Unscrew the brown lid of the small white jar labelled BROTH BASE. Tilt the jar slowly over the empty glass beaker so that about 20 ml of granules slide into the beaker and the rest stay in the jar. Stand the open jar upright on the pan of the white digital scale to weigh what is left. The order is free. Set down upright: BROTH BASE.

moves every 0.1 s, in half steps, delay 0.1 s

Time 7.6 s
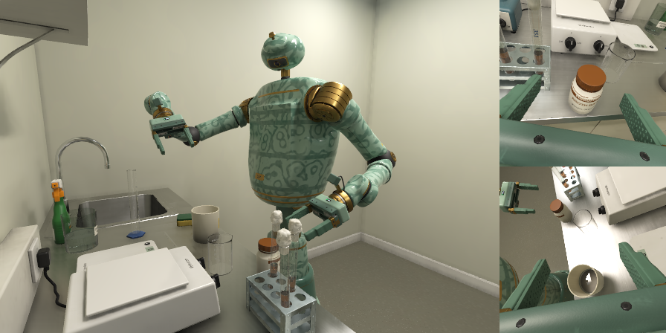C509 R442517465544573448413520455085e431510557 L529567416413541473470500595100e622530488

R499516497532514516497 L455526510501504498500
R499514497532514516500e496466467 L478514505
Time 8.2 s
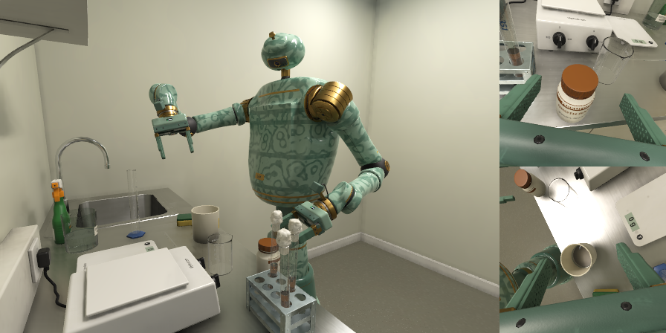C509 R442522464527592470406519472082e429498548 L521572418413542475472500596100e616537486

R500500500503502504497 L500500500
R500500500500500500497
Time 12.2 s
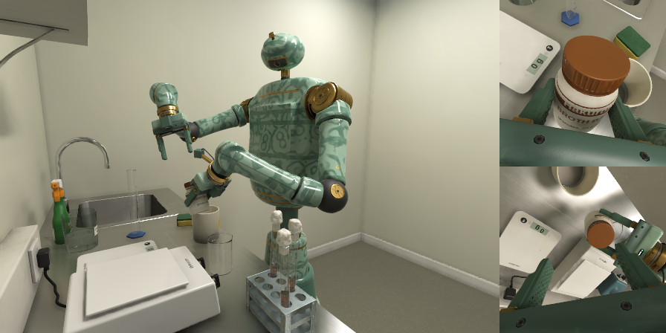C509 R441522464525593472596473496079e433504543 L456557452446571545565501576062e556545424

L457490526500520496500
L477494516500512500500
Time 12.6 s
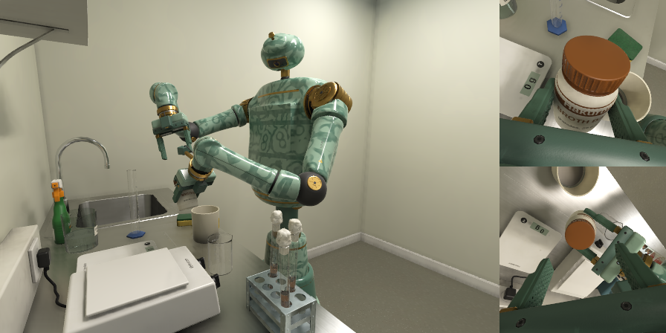C509 R441522464525593472596473496079e433504543 L448556456454573551574500567062e541540422

L502496501500500500500
hold
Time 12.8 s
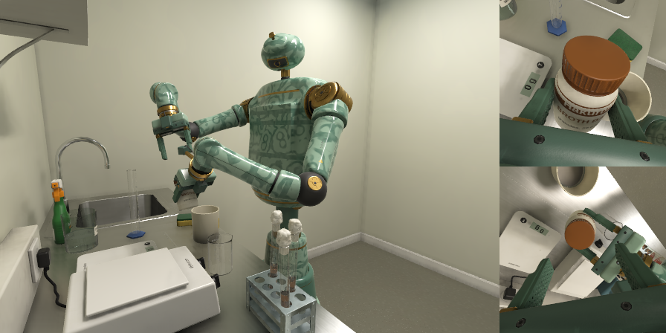C509 R441522464525593472596473496079e433504543 L448556456454573551574500567062e541540422

hold
hold
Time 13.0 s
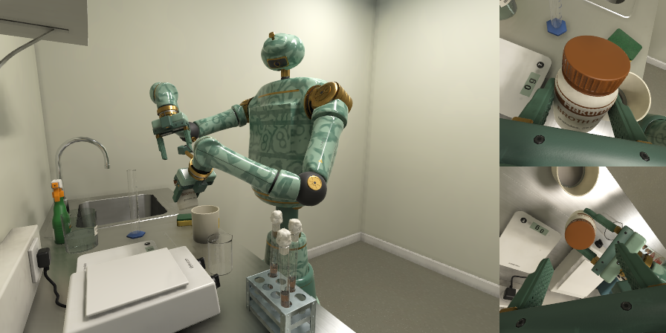C509 R441522464525593472596473496079e433504543 L448555456454573551574500567062e541540422

hold
hold
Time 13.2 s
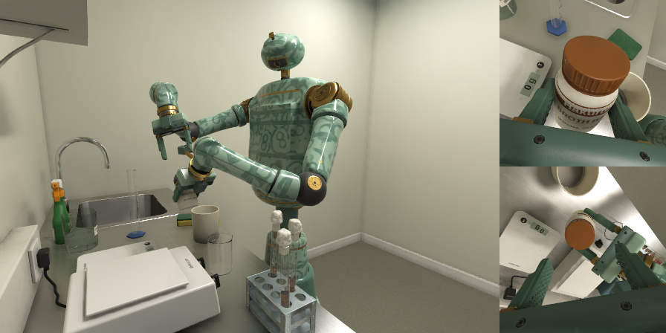C509 R441522464525593472596473496079e433504543 L448555456454573551574500567062e541540422

hold
R504518495
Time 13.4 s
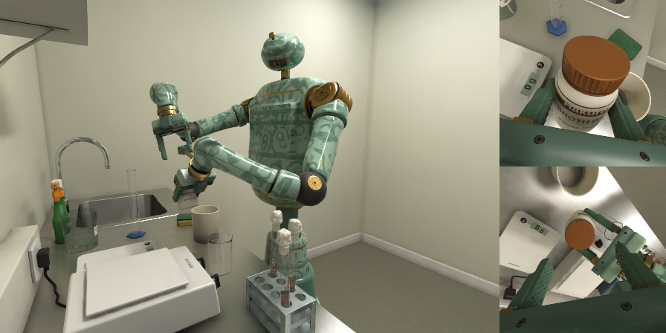C509 R441522464525593472596473496079e433504543 L448555456454573551574500567062e541540422

R507536490
R511556485
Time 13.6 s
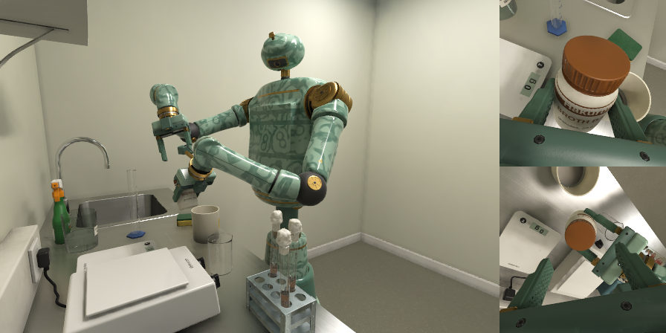C509 R442525463525593472596473496079e433505543 L448555456454573551574500567062e541540422

R511564481500500500497
R512562484
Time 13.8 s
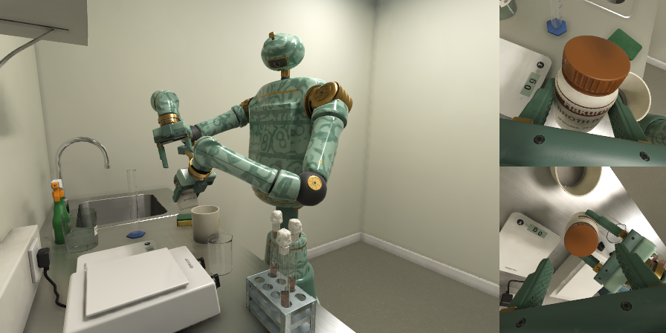C509 R443531461525593472596473496079e435508542 L448555456454573551574500567062e541540422

R511550485500500500493
R511540490
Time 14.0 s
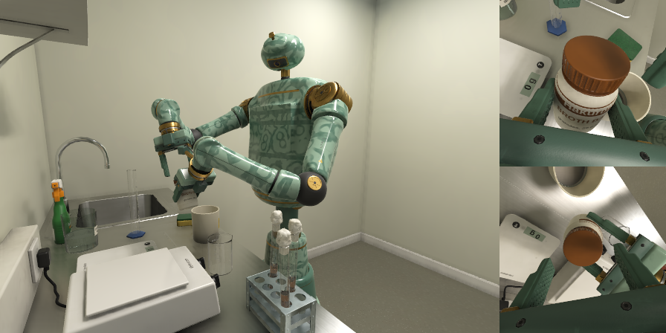C509 R444537459525593472596473496070e437512541 L448555456454573551574500567062e541540422

R509530491
R506518496
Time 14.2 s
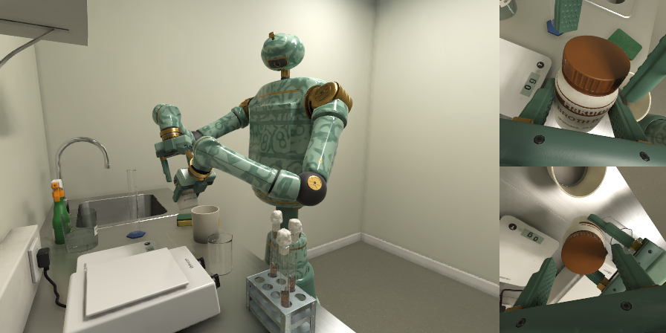C509 R445541458525593473596473496070e438515541 L448555456454573551574500567062e541540422

hold
hold
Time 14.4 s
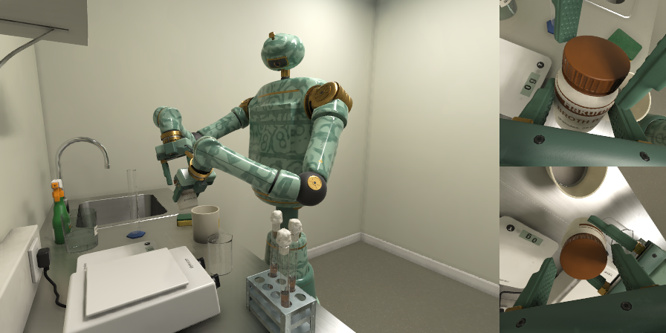C509 R445543458525593473596473496070e439516541 L448555456454573551574500567062e541540422

R500498500500500500460
R500498500500500500460
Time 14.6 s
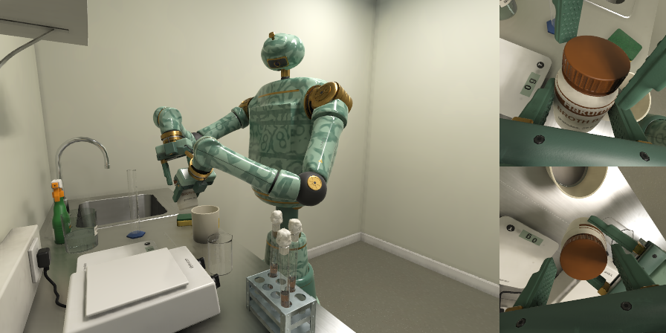C509 R445543458525593472596473496070e439516541 L448555456454573551574500567062e541540422

R500498500500500500460
R500500500499502502490
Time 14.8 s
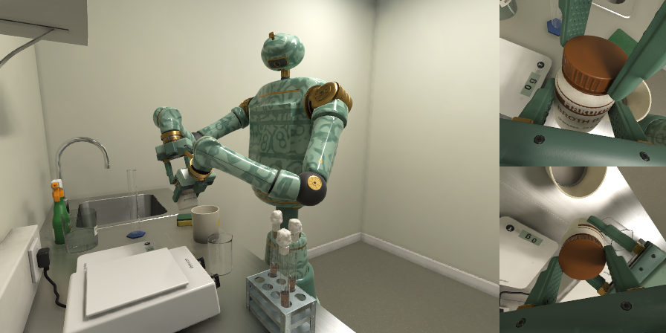C509 R446543458526593473596472496053e439516540 L448555456454573550574500567062e541540422

R500498500499502502490
R500498500499500502490
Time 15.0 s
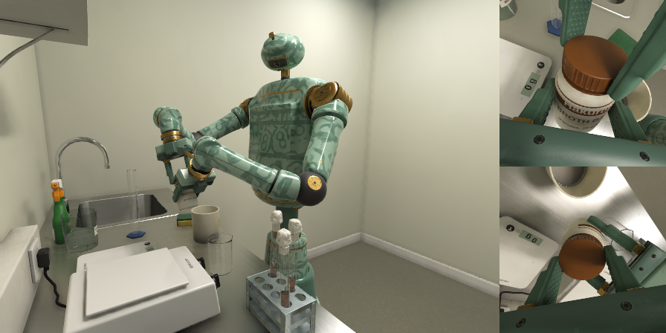C509 R446543458525593472596473496053e439516541 L448556456454573551574501567062e541540422

hold
hold
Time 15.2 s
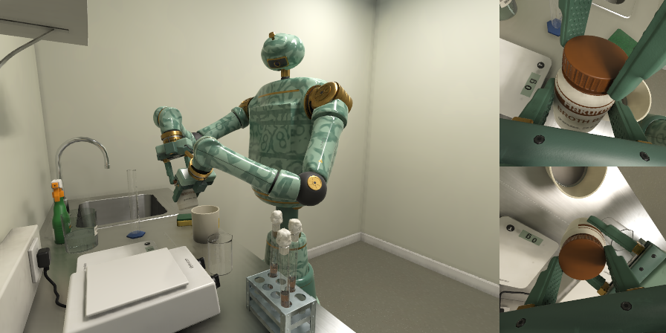C509 R446543458525593472596473496053e439516541 L448555456454573550574500567062e541540422

R499498502499498502500 L501500503
R499496502492478507500
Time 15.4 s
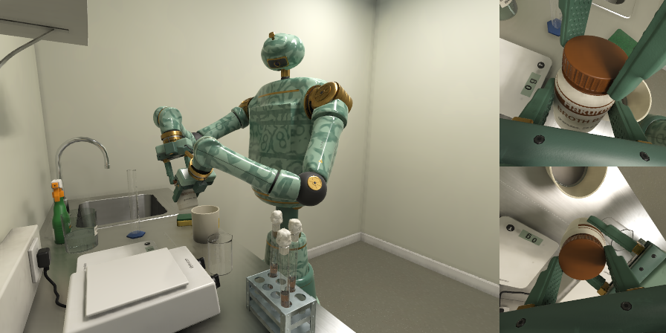C509 R446543458525593473596473496053e439516541 L448555456454573550574500567062e541540422

R500496500486452515500e484476510
R503496499480424524500
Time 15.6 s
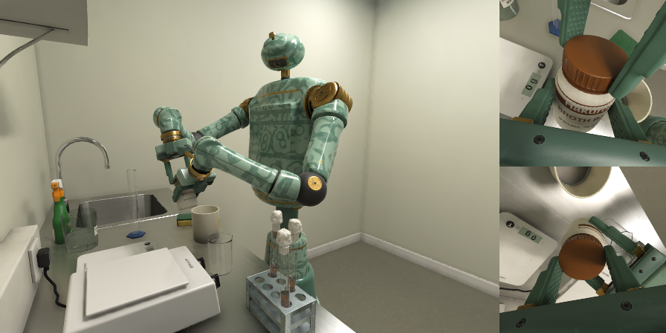C509 R445543458525593472597475505053e439516541 L448555456453573549573501568061e541540422

R502498501475406528500
R502498501472398531500
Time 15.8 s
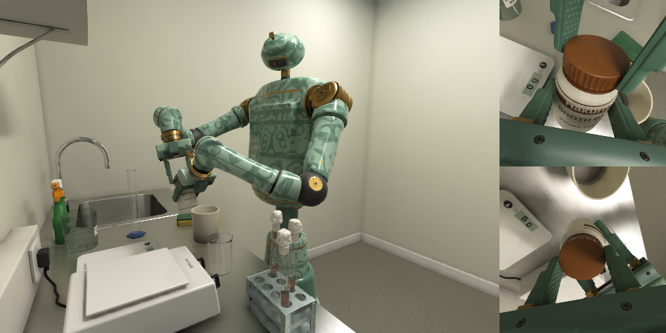C509 R445543458525593472593485534053e437512542 L448555456452573549572501569061e542540422

R500498500472398531500
R500498500473400529500
